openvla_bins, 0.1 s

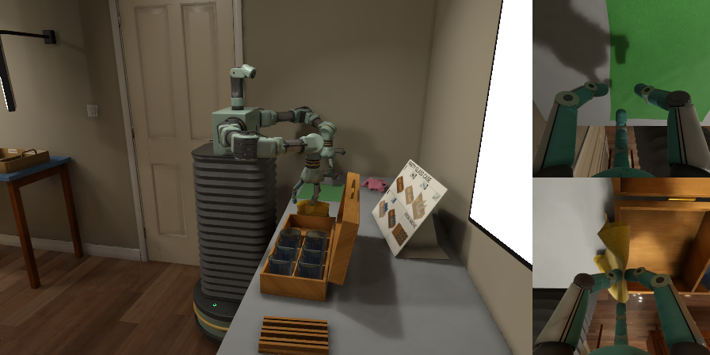R 187 99 1490, 1 95 30, -68 23 -70, 41, tips 0 -6 145, 8 8 145, -59 34 146. L 347 -35 2090, 1 96 29, 29 28 -91, 44, tips 0 30 147, 26 -15 147, -26 -15 147. Base. Camera 670, -1 -96 -29

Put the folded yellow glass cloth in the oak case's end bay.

126 134 122 131 130 128 47 128 128 128 128 128 128 128 128 128 128 128 128 128 128 128 79 128 128 128 128 128 128 128 128 128 128 128 128
